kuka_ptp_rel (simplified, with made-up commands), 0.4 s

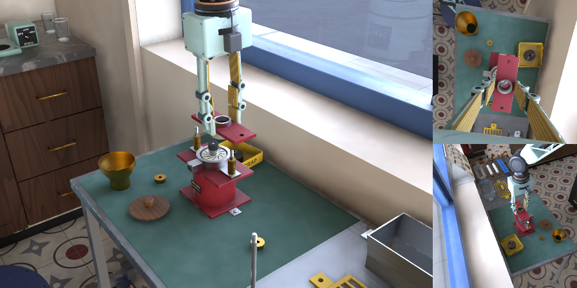R joints 46 38 93 0 46 43, 608 -593 212, 2 -2 -100, 100 1 2, 57. Torso joints 163. Base. Camera 68 -1357 677, 49 72 -49, 82 -57 -2

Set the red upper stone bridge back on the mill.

PTP_REL {A1 0.44, A2 -0.06, A3 3.38, A4 0.02, A5 -3.38, A6 -0.46}
GRIP(47.5)
